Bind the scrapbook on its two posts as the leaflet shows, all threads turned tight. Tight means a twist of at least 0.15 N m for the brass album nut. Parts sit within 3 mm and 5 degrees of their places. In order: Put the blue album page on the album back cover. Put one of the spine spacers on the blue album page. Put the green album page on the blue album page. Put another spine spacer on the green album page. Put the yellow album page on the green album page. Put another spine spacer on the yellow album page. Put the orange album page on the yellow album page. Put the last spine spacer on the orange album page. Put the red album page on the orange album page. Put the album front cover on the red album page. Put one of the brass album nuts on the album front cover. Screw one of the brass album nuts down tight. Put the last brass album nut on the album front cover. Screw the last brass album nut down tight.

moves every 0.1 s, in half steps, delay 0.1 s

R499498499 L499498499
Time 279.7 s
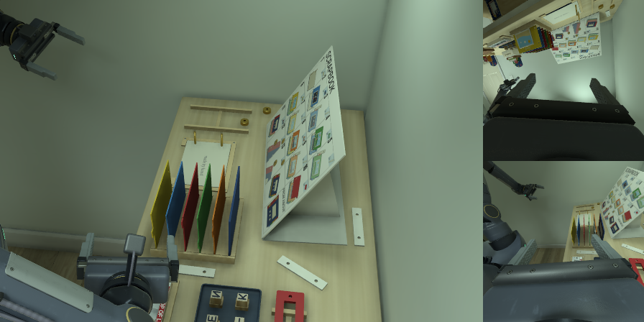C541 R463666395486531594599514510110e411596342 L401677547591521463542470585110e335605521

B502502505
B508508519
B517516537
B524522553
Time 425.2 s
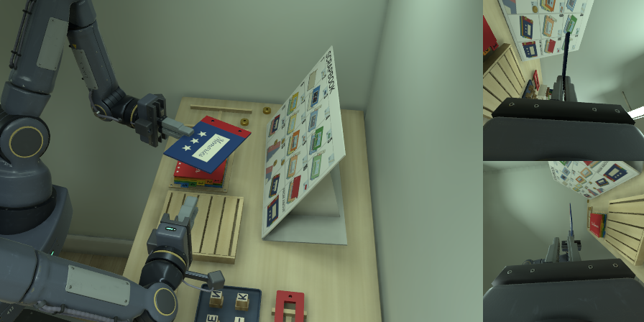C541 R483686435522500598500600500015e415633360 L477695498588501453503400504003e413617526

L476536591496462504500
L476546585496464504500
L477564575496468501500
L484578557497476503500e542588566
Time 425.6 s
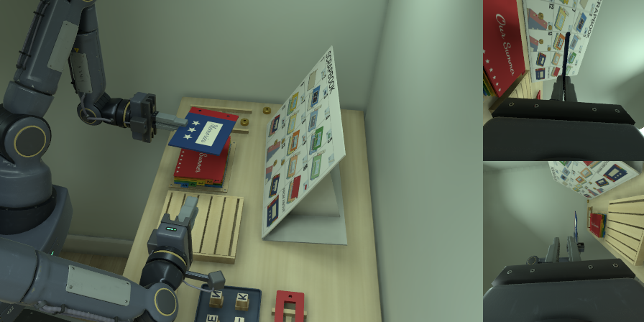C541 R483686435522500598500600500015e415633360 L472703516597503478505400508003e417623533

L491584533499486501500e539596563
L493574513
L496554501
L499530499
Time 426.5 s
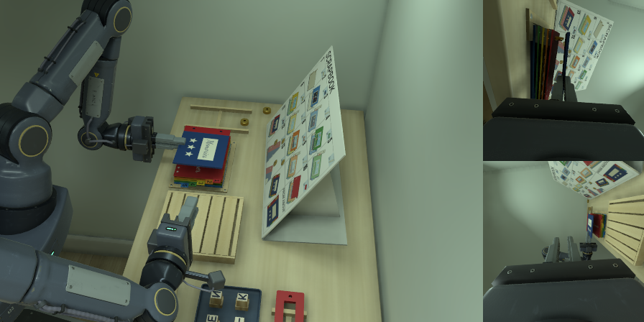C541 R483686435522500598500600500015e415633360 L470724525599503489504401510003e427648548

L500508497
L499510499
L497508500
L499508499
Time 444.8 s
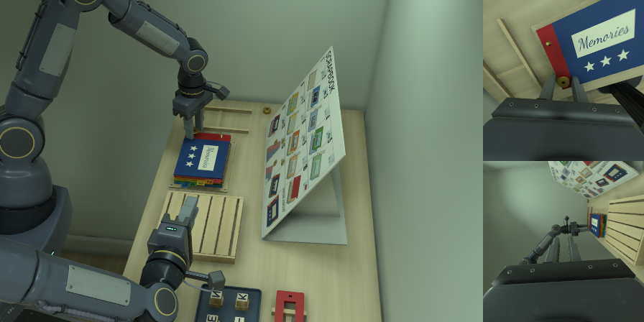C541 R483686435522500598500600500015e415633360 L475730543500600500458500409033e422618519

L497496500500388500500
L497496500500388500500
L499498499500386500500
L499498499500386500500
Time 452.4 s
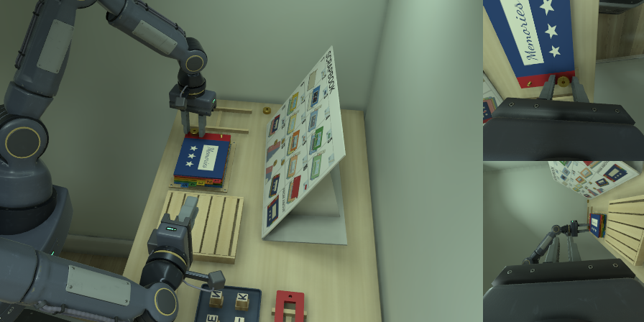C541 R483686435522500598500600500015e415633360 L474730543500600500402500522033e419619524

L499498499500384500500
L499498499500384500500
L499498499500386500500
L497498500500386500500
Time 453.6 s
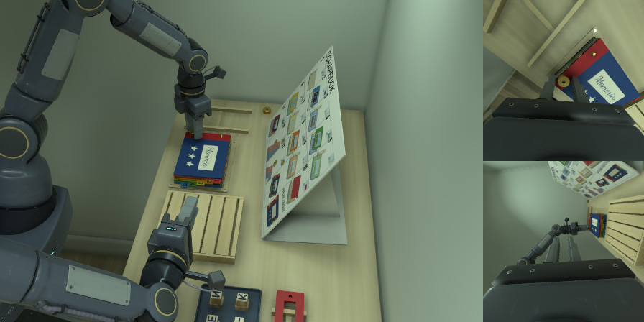C541 R483686435522500598500600500015e415633360 L474730543500600500564500423033e425617514

L499498499500386500500
L499496499500384500500
L499498499500386500500
L497498500500388500500
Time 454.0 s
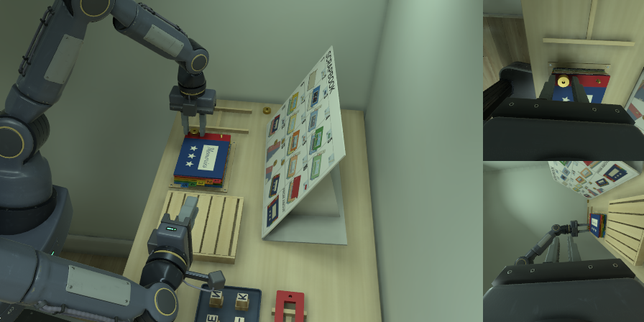C541 R483686435522500598500600500015e415633360 L475730543500600500600500495033e428617509

L497498500500386500500
L499498499500384500500e526508461
L499498499500386500500
L499498499500388500500
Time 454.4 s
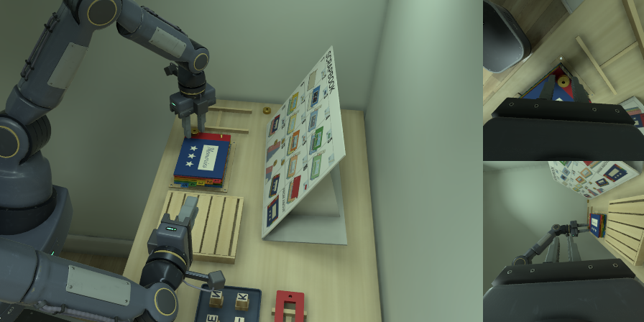C541 R483686435522500598500600500015e415633360 L474730543500600500571500570033e433618502

L497498500500386500500
L497498500500388500500
L499498499501388499500
L497498497500394500500
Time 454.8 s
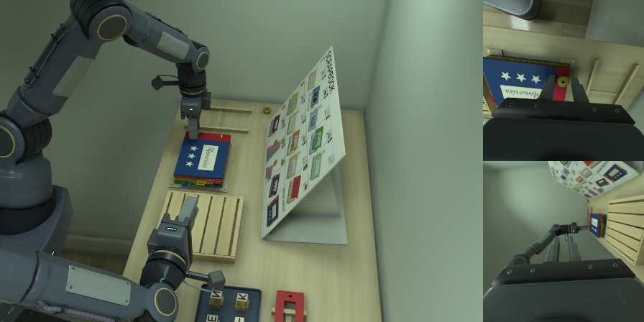C541 R483686435522500598500600500015e415633360 L475730543500600500497500600033e438621495

L497498497500432500500
L499498501500474500500
hold
hold
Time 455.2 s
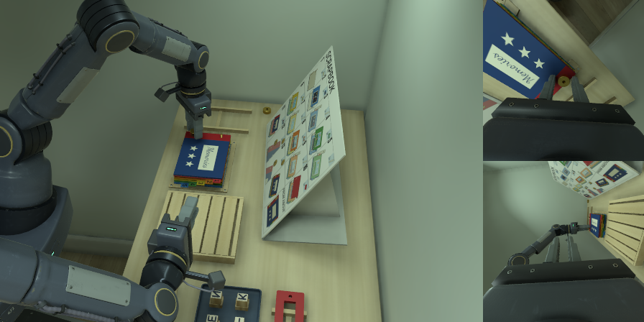C541 R483686435522500598500600500015e415633360 L475730543500600500449500586033e442623490

hold
hold
L497498497500500500468
hold
hold
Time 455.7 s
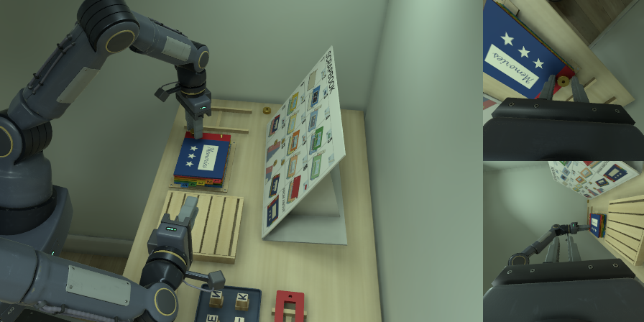C541 R483686435522500598500600500015e415633360 L474730542500600500449500586033e442623490

hold
hold
hold
L497498500500524500500
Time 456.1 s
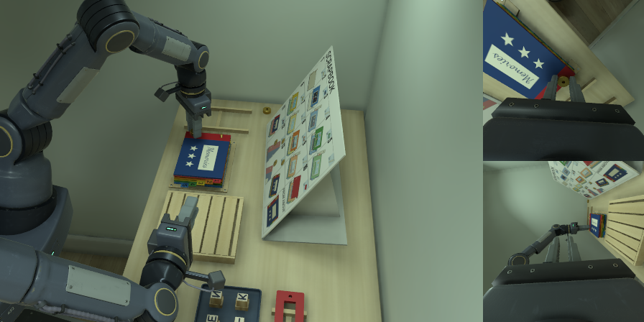C541 R483686435522500598500600500015e415633360 L474730542500600500449500586023e442623490

L497500500500568500500
L497500500501602499500
L499500499501616499500
L499500499500614500500
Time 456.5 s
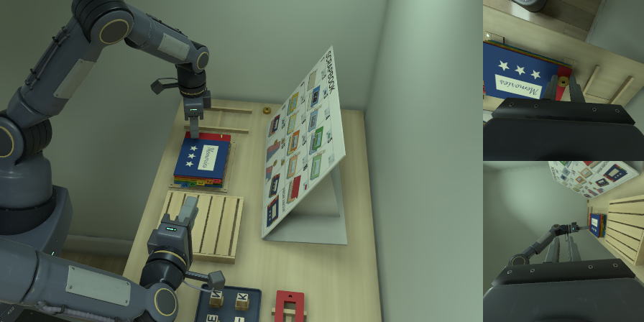C541 R483686435522500598500600500015e415633360 L474730543500600500498500600023e439621494

L499500499500614500500
L499500499500616500500
L499500499500612500500
L499500499500614500500
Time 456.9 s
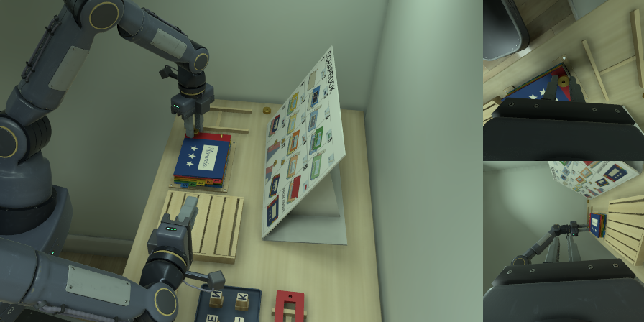C541 R483686435522500598500600500015e415633360 L474730543500600501572499569023e433618501

L499500499497616500500
L499500499497616500500
L499500499500616500500
L497500500501612499500
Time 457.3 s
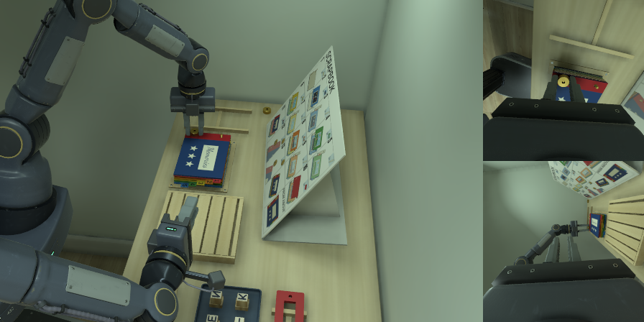C541 R483686435522500598500600500015e415633360 L475730543500600500600500493023e429617508

L497500500500614500500
L496500499500614500500
L496500499500616500500
L496500499500614500500
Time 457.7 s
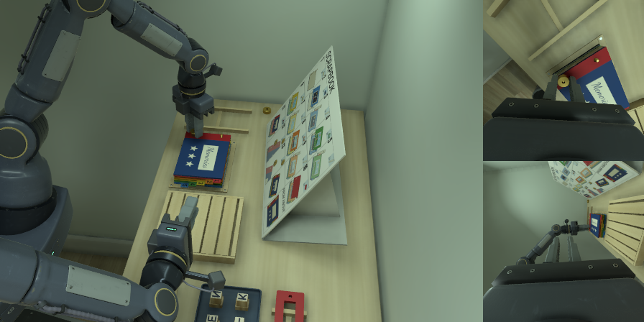C541 R483686435522500598500600500015e415633360 L475730543500600500562500422023e426617513

L497500497500614500500
L497500500500614500500
L497500500500614500500
L497500500500614500500
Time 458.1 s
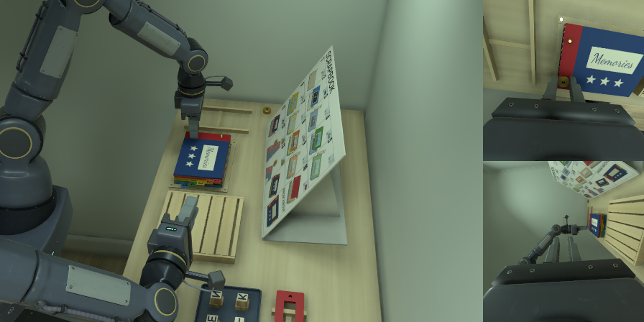C541 R483686435522500598500600500015e415633360 L475730543500600500485500401023e423617517

L497500500500614500500
L497500500500612500500
L497500500500614500500
L497500500500616500500
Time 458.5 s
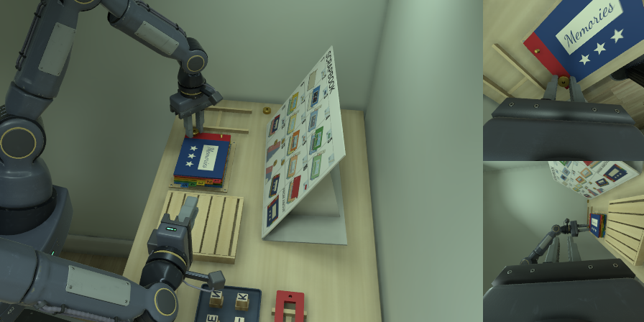C541 R483686435522500598500600500015e415633360 L475730543500600500417500444023e421618521

L497500500500614500500
L497500500500616500500
L497500500500616500500
L497500500501614499500
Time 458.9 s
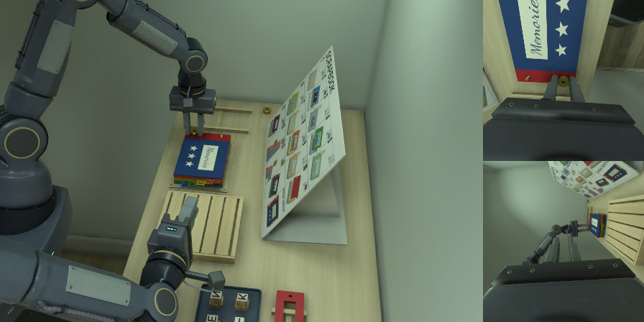C541 R483686435522500598500600500015e415633360 L475730543500600500403500523023e419619524

L497500500501614499500
L499500499500590500500
L499500499500546500500
L499500499500514500500
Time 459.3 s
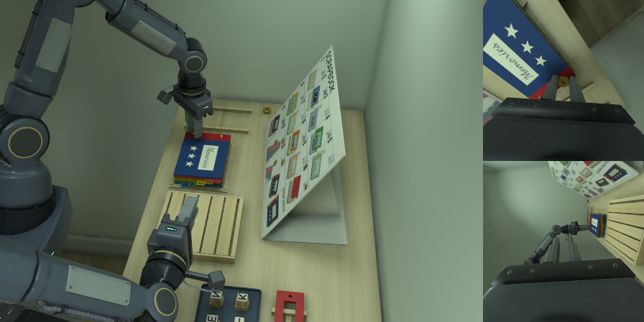C541 R483686435522500598500600500015e415633360 L474730543500600500440500580023e417620527

hold
hold
L499500499500498500510
hold
hold
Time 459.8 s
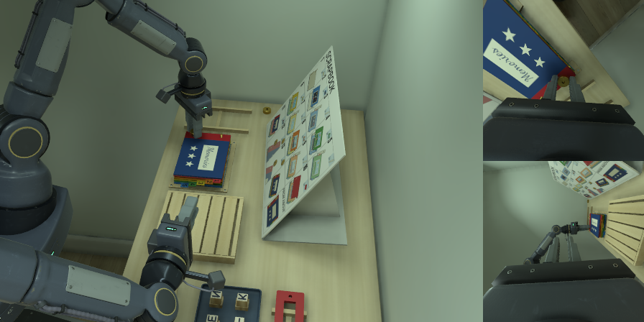C541 R483686435522500598500600500015e415633360 L475730543500600500443500582023e417620527

hold
hold
hold
L497496500500476500500
L497498500500432500500
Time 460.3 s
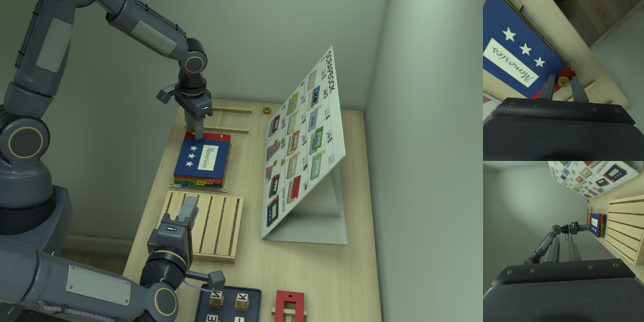C541 R483686435522500598500600500015e415633360 L475730543500600500441500581033e417620527

L499498499500398500500
L497498497500388500500
L499498499500386500500
L499498499500388500500
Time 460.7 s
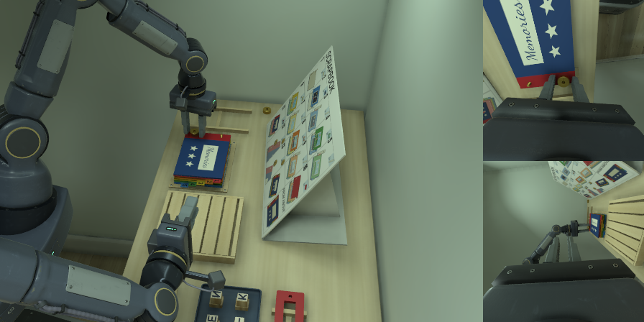C541 R483686435522500598500600500015e415633360 L474730543500600500403500523033e419619525

L499498499500384500500
L497498500500386500500
L497498500500384500500
L499498499501384501500
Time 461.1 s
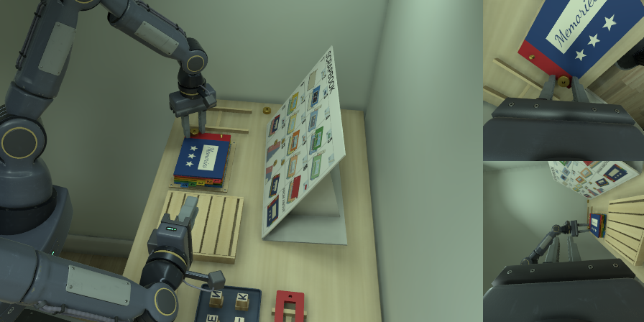C541 R483686435522500598500600500015e415633360 L474730543500600500418500443033e421618522

L497498497501388501500
L499498499500386500500
L497498500500386500500
L499496499500384500500
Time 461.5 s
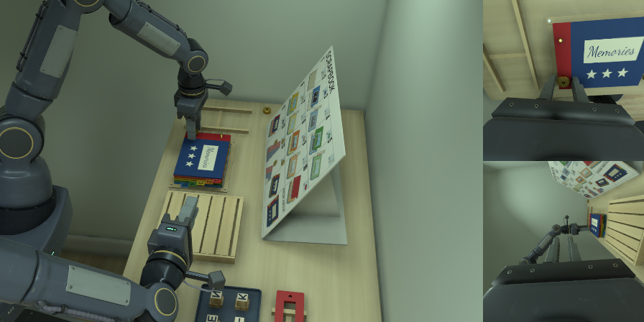C541 R483686435522500598500600500015e415633360 L475730543500600500485500401033e423618518

L499496499500386500500
L499498499500386500500
L499498499500386500500
L497498497500386500500
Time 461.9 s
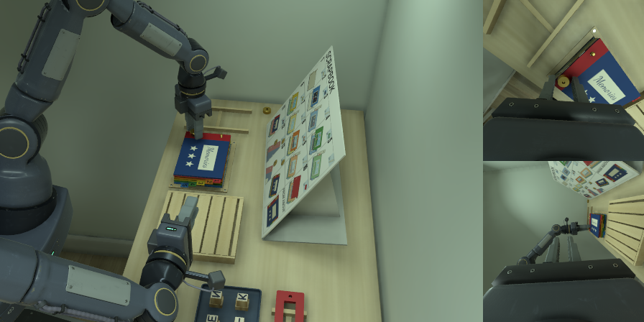C541 R483686435522500598500600500015e415633360 L475730543500600500563500422033e425617514

L496498499500386500500
L497498500500388500500
L497498500500384500500
L499498499500384500500
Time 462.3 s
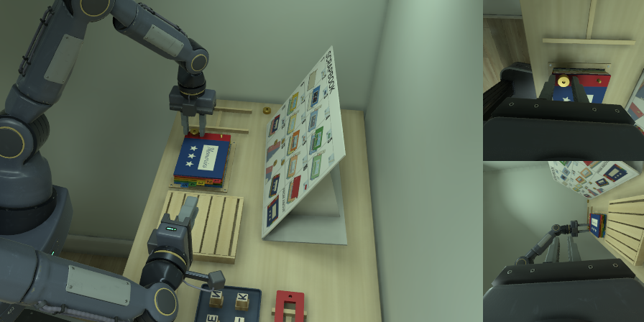C541 R483686435522500598500600500015e415633360 L474730543500600500600500493033e428617510

L499498499500384500500
L499498499500386500500
L497498500500386500500e528508463
L497498500500386500500
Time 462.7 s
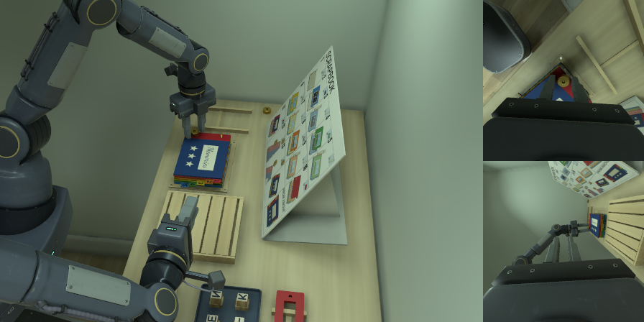C541 R483686435522500598500600500015e415633360 L474730543500600500572500569033e432618504

L499498499500384500500
L499498499500384500500
L499498499500388500500
L499498499500386500500
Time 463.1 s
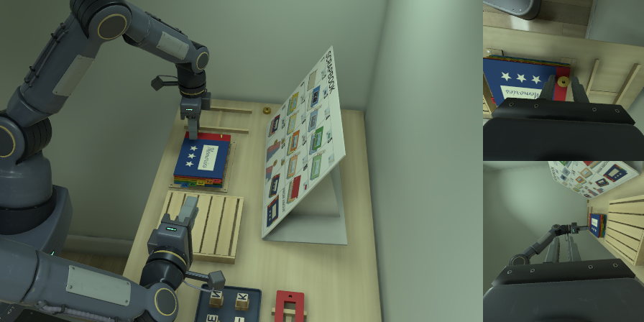C541 R483686435522500598500600500015e415633360 L475730543500600500498500600033e437620496

L497498500500410500500
L497498500501456501500
hold
L499498499500500500500
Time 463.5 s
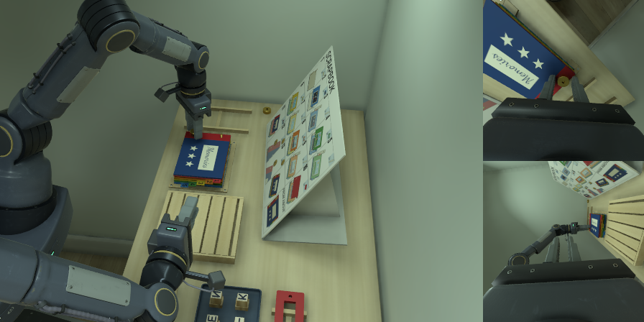C541 R483686435522500598500600500015e415633360 L475730543500600500449500586033e442623490

hold
L497500500500500500467
hold
hold
hold
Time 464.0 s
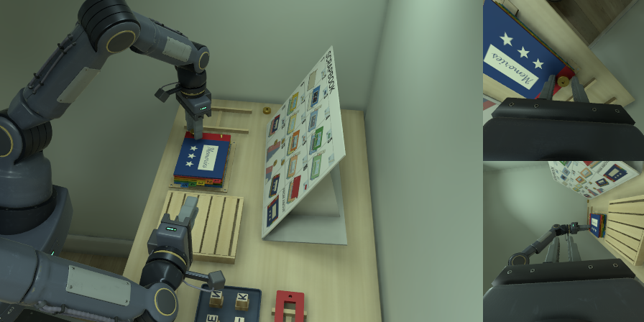C541 R483686435522500598500600500015e415633360 L474730543500600500449500586033e442623490

hold
hold
L499498499501524499500
L499498499501568499500
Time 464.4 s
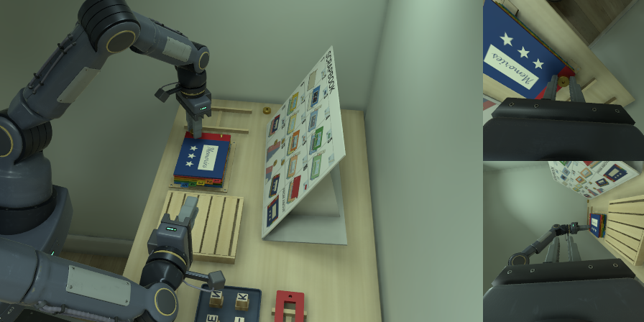C541 R483686435522500598500600500015e415633360 L474730543500600500450500587023e442623490

L499498499500602500500
L499498499500614500500
L499498499500614500500
L499498499499616499500
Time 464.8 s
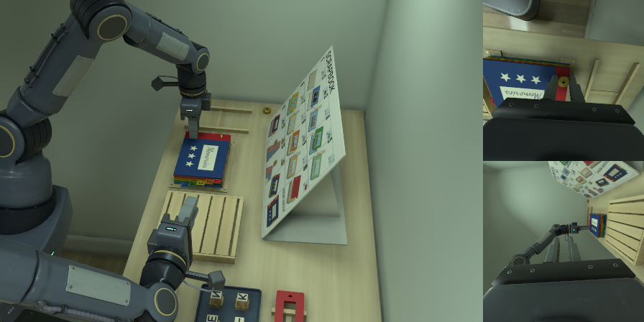C541 R483686435522500598500600500015e415633360 L474730543500600501519499598023e438620496

L499498499499614499500
L497498500500614500500
L497498500500614500500
L497498500500612500500
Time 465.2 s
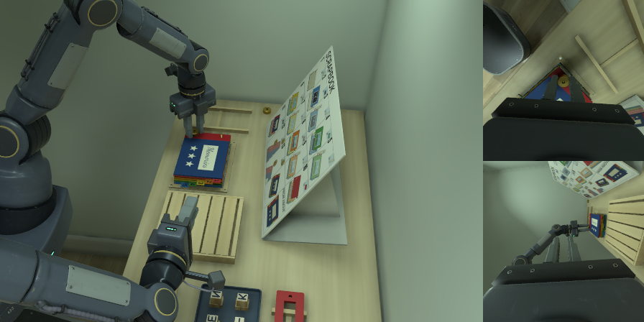C541 R483686435522500598500600500015e415633360 L475730543500600500585500552023e432618503

L497498500500614500500
L499498499500614500500
L499498499500614500500
L499498499500616500500
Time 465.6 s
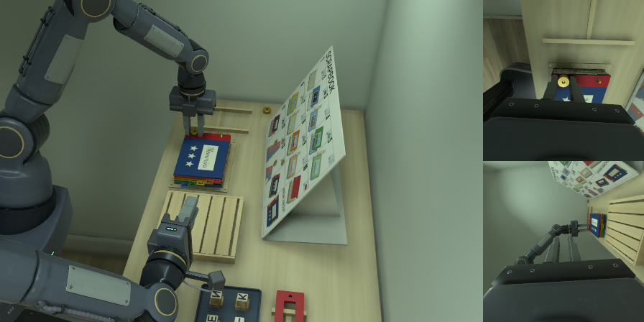C541 R483686435522500598500600500015e415633360 L475730543500600500596500473023e428617509

L499498499500614500500
L499498499500614500500
L499498499500612500500
L499498499500614500500
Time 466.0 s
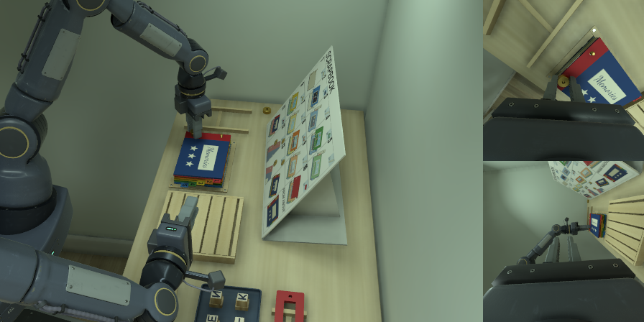C541 R483686435522500598500600500015e415633360 L475730543500600500546500411023e425617514

L499498499500616500500
L497498500500614500500
L496498499500614500500
L496498499500614500500
